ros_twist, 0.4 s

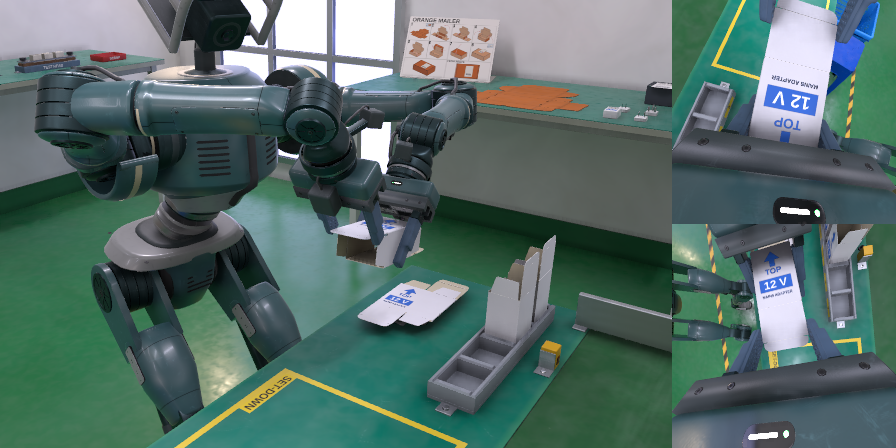R 511 -110 235, -14 48 -87, 97 25 -1, 61. L 493 -38 171, 18 -69 -71, -97 -25 0, 63. Base. Camera 1119 -759 589, -65 66 -36, 71 70 1

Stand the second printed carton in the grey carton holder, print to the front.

right_twist: {linear: {x: 0.000, y: -0.001, z: 0.000}, angular: {x: 0.00, y: 0.00, z: 0.00}}
right_gripper: {position: 0.079}
left_twist: {linear: {x: 0.000, y: 0.000, z: 0.000}, angular: {x: 0.00, y: 0.00, z: 0.00}}
left_gripper: {position: 0.060}
cmd_vel: {linear: {x: 0.000, y: 0.000}, angular: {z: 0.000}}
